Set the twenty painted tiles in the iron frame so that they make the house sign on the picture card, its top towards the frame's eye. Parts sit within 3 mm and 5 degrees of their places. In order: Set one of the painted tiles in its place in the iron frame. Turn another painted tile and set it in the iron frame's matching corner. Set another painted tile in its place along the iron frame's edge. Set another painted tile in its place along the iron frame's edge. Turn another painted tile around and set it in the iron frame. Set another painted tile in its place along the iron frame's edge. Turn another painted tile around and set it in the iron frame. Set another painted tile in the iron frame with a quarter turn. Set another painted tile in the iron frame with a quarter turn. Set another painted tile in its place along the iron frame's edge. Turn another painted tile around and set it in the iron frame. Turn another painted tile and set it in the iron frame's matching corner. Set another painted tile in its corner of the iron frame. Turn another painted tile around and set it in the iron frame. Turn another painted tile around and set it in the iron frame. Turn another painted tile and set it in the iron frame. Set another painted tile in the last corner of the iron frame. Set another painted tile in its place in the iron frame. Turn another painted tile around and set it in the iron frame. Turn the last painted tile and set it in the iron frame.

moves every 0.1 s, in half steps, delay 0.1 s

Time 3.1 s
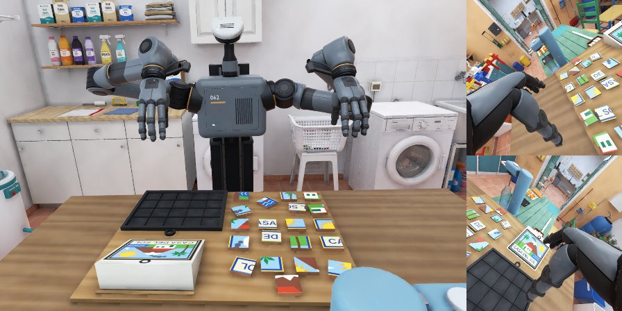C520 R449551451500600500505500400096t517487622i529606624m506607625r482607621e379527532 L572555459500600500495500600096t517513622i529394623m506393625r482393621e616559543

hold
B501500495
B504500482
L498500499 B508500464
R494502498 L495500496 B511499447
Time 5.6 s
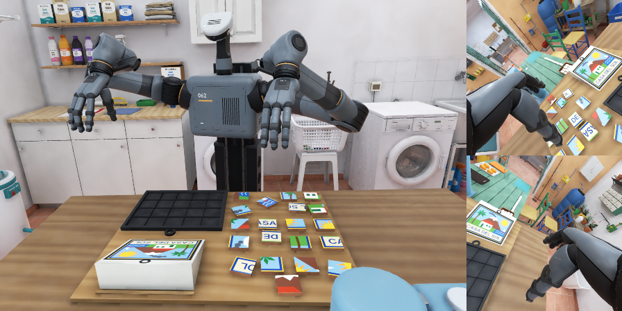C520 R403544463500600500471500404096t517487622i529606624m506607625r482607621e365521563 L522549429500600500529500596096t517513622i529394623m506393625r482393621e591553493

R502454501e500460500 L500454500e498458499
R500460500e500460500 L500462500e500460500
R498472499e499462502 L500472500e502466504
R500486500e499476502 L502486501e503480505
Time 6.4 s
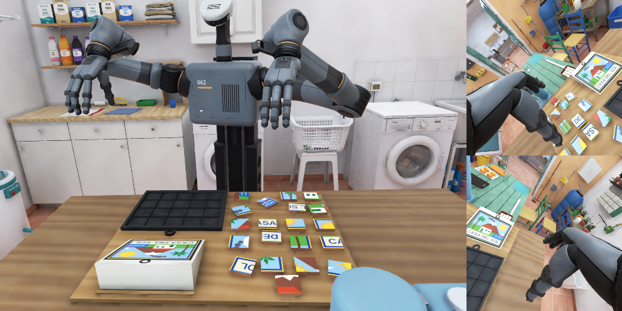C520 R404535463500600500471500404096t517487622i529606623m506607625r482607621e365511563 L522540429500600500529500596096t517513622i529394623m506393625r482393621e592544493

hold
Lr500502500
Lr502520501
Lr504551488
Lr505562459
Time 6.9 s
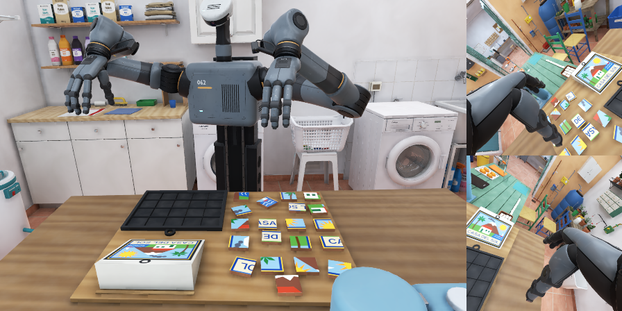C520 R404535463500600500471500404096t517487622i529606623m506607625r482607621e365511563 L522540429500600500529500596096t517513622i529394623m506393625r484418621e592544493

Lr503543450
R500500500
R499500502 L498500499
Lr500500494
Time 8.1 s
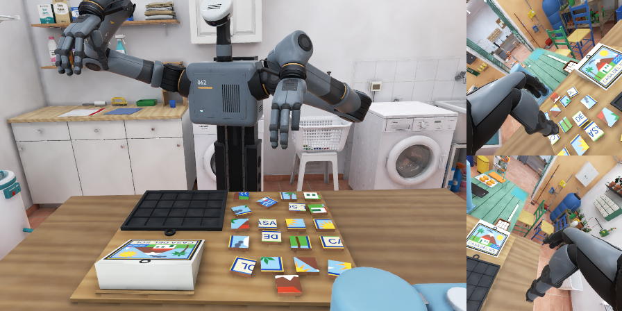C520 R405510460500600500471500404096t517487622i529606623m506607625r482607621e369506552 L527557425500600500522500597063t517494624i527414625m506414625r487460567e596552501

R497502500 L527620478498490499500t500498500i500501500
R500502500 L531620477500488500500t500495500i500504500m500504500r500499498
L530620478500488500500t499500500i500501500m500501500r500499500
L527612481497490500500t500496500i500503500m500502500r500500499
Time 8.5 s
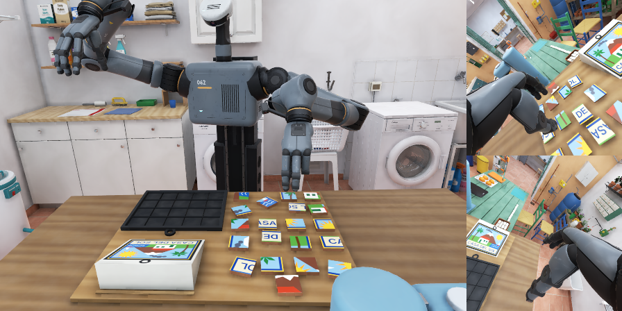C520 R404510460500600500471500404096t517487622i529606623m506607625r482607621e369506552 L533583420500600500514500599056t517489624i527417625m506417625r487459566e597561508

R500500500 L523596486497492500500t500501500i500499500m500499500r500500501
L518576489500494500500
L512560492500496500500r500500501
L507542495498496499500
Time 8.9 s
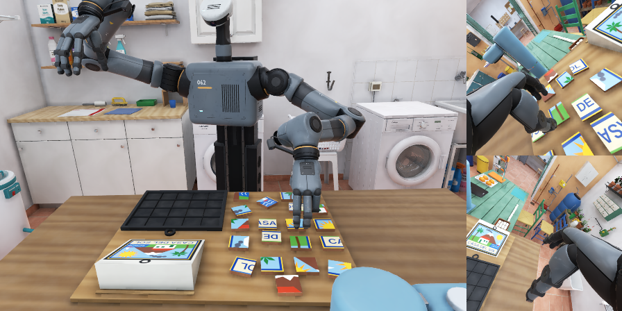C520 R404510460500600500471500404096t517487622i529606623m506607625r482607621e369506552 L537602417500600500509500600056t517489624i527417625m506417625r487459566e596568512

L504528498
L501514498
L500506500
L500502500
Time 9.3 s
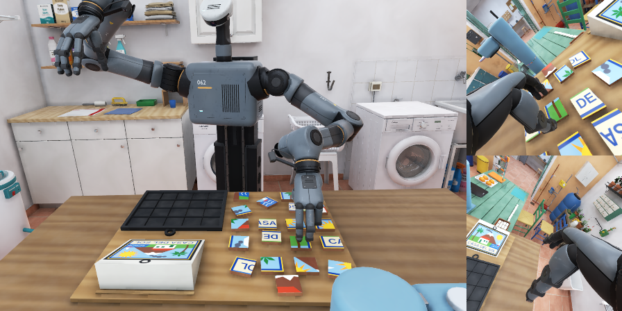C520 R404510460500600500471500404096t517487622i529606623m506607625r482607621e369506552 L538608416500600499508501600057t517490624i527417625m506417625r487459567e596569513

hold
hold
hold
L498514499
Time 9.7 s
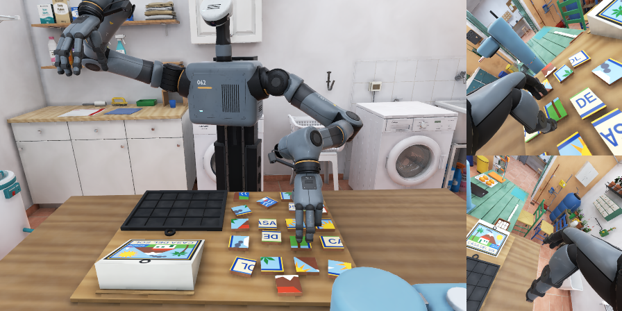C520 R404510460500600500471500404096t517487622i529606623m506607625r482607621e369506552 L538608416500600499508501600057t517490624i527417625m506417625r487459567e596569513

L498530499500502503500
L498534499
L500530500t500498500i500502500m500502500e500504503
Re502494504 L499524502t500496500r500500499
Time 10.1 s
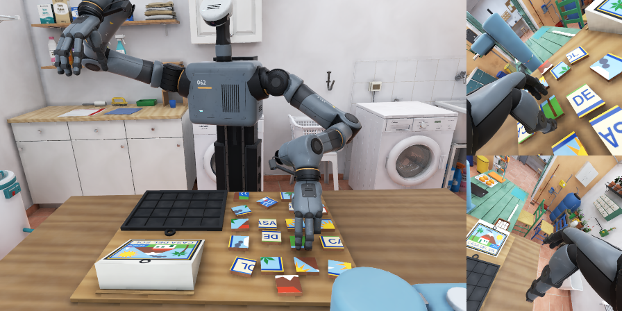C520 R404510460500600500471500404096t517487622i529606623m506607625r482607621e369506552 L538615416499600500509501600056t517489624i527417625m506417625r487459567e595571514

L500518500t500498500m500502500r500501500
L500512500t500496500i500505500m500505500
Lt500496500m500505500r500500501
L499508502t500496500i500505500m500505500
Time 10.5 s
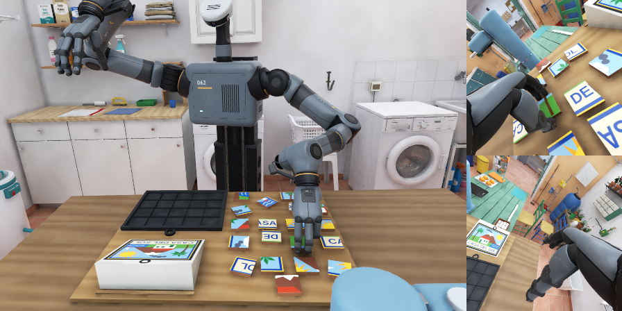C520 R404510460500600500471500404096t517487622i529606623m506607625r482607621e369505553 L537616416499600499509501600049t517487624i526422625m506422625r487460567e595572514

L500506500t500501500i500501500m500501500
L500494500t500496500i500501500m500501500r500500499
R500500500 L499478502t501491499i500503499m500503499r500500497
R500500500 L488462511
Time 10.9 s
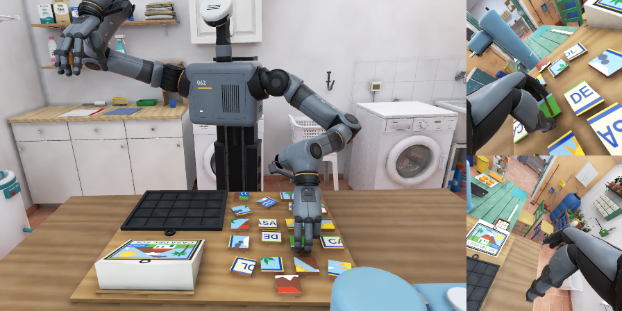C520 R404510460500600500471500404096t517487622i529606623m506607625r482607621e369505553 L537615416499600500509500600047t517486624i526423625m506422625r487460566e595571513

L475456523i500505500m500505499r500500497
L454466540r500500497
R499498502 L435482552r500500497
L419492565501498498500t500492499r500500497
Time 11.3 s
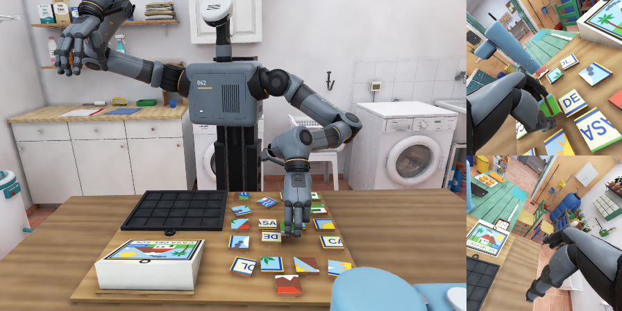C520 R404510460500600500471500404096t517487622i529606623m506607625r482607621e369505553 L528608424499600499508501600046t517486624i526423625m506423625r487460562e595572513

L410492575
L409494580r500500497
L409496582e465528485
R502500501 L413498581e459528483
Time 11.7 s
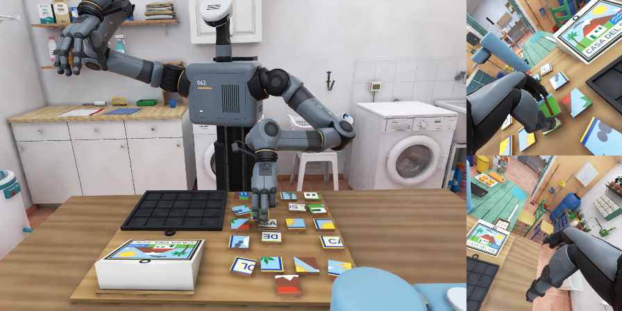C520 R404510460500600500471500404096t517487622i529606623m506607625r482607621e369505553 L509607441499600499507501600046t516486623i526423625m506423625r487460559e588578511

L416500578500498500500t501491499r500499498e452532482
L419502577e445534484
L420504576e441534485
L428506570503500500500r500498499e442530487
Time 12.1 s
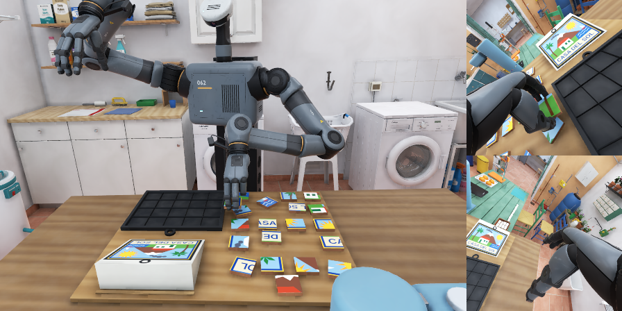C520 R404510460500600500471500404096t517487622i529606623m506607625r482607621e369505553 L489607460499600499506501600046t517486623i526423625m506423625r487459557e577585508

L440508559e447524491
L455510545e460518497
L468512533500498500500e472514499
L482514521
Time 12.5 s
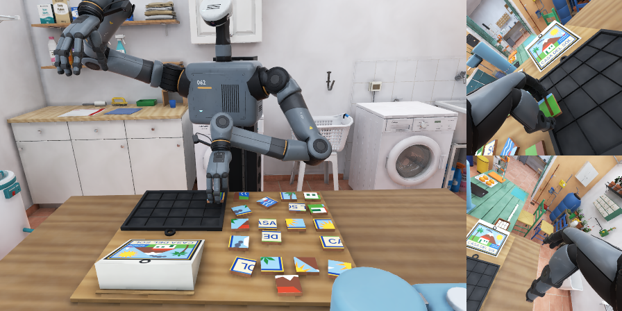C520 R404510460500600500471500404096t517487622i529606623m506607625r482607621e369505553 L481609468500600499505501600046t517486623i526423625m506423625r486457556e567590507

L491514511
L496510505
hold
hold
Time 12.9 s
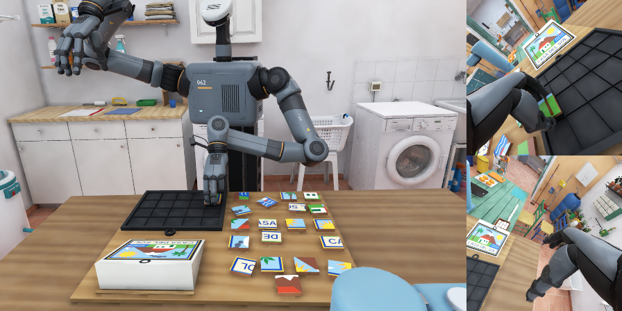C520 R404510460500600500471500404096t517487622i529606623m506607625r482607621e369505553 L479611470500600499505501600046t517486623i526423625m506423625r486457556e566591507

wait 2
R499500502 L504502501502500504500
L507502504501500508500
L506504502
R503498500 L506506500500500503500
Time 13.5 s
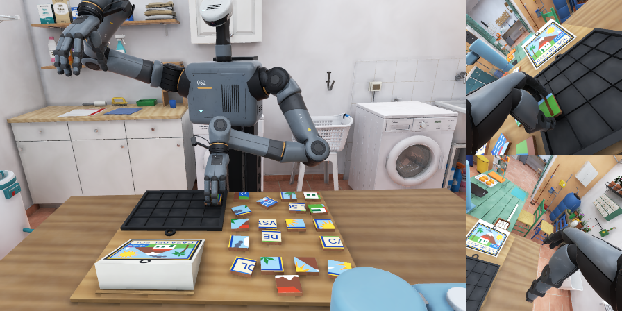C520 R404510460500600500471500404096t517487622i529606623m506607625r482607621e369505553 L480611470496600500505500600046t517486623i526423625m506423625r486457556e569591509

R500500500 L501514498
L500516500t501494499i500503499m500503499
L499512502t500498500i500501500m500501500
L499506502t500501500i500499500m500499500
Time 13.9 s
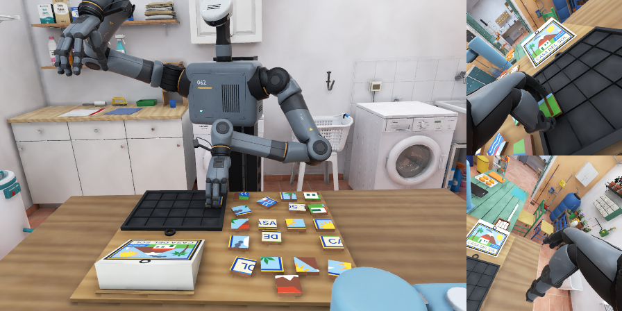C520 R404510460500600500471500404096t517487622i529606623m506607625r482607621e369505553 L480614470495600500505500600047t517486623i526423625m506423625r486457556e570591510

L500504500t500501500i500499500m500499500
L500500500t500502500i500498500m500498500
L500486500t500502500i500497500m500497500
L501472498500498500500t500504500i501494500m500494500r500501502
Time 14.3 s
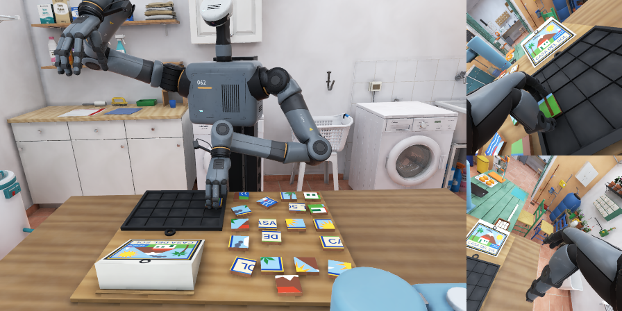C520 R404510460500600500471500404096t517487622i529606623m506607625r482607621e369505553 L480614470495600500505500600051t517488623i527421625m506421625r486457556e570591510

L512470492500492500500t500502500m500496500r500501505
L527478481501484498500i500498500r500501505
R503498500 L546486469501474498500r500501505
L562488456498466499500r500501505e516494503
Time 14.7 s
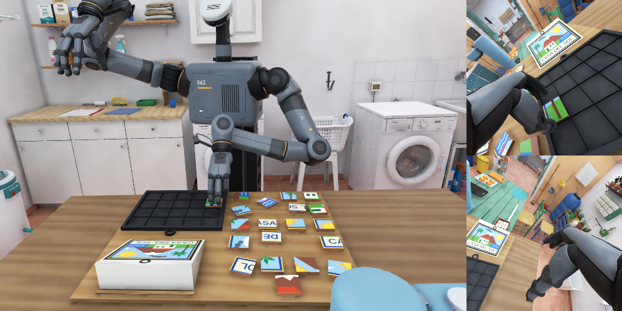C520 R404510460500600500471500404096t517487622i529606623m506607625r482607621e369505553 L484609467496600500496500600057t517490623i527416625m506417625r487458561e570591510

R501500498 L579490444498454499500r500501505e517494505
L592492435501446498500e513496506
L598494431501444498500e509498505
L598496431500444497500e504498501
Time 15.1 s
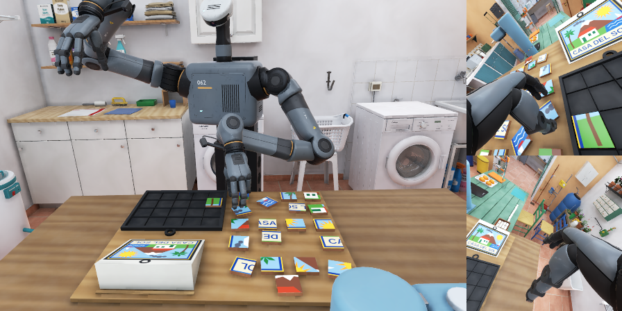C520 R404510460500600500471500404096t517487622i529606623m506607625r482607621e369505553 L502607455496600499462499592057t516490623i527417625m506417625r487459566e573590511

L592498435500446497500e521474479
L588498436500448497500e551428449
L592496435500446497500e557406441
L598498431501444498500e544414453
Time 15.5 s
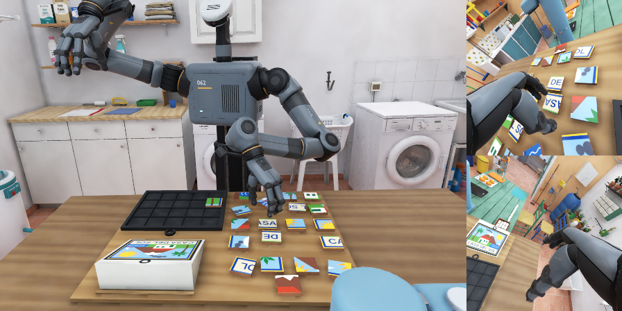C520 R404510460500600500471500404096t517487622i529606623m506607625r482607621e369505553 L522607441498600499429500570057t517490623i527417625m506417625r487459566e581578503

L599500430500442500500e526434464
L598502431500442500500e512450471
L590504438501448498500e504454471
R499500502 L579504444501454498500e501450469
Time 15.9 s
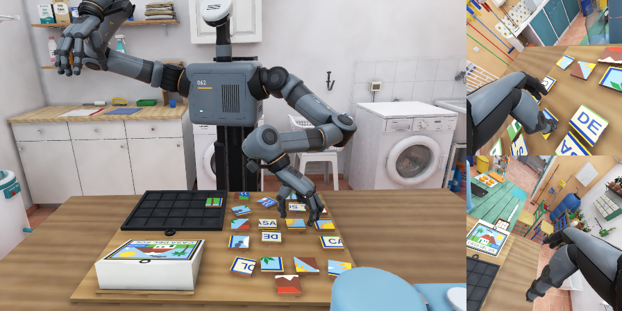C520 R404510460500600500471500404096t517487622i529606623m506607625r482607621e369505553 L545608424499600500404499530057t517490623i527417625m506417625r487459566e585565496

L564506455500464500500e501452472
L549508466498472499500e496474480
R500498500 L531510480498482499500
L518514489500490500500
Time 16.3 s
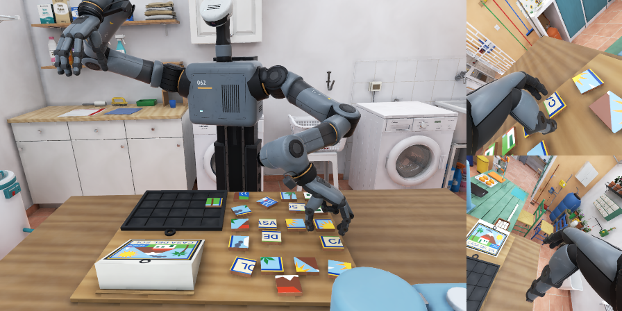C520 R404510460500600500471500404096t517487622i529606623m506607625r482607621e369505553 L556609417500600500400500509057t517490623i527417625m506417625r487459566e584559492

L507512495
L501508498
L497504500
hold
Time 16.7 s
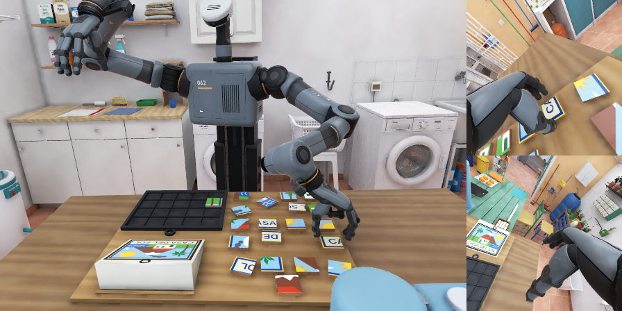C520 R404510460500600500471500404096t517487622i529606623m506607625r482607621e369505553 L557612415499600500400499506057t517490623i527417625m506417625r487459566e584560492

L500500500
hold
L502500501
L502508501498500499500
L500522500t500498500m500501500
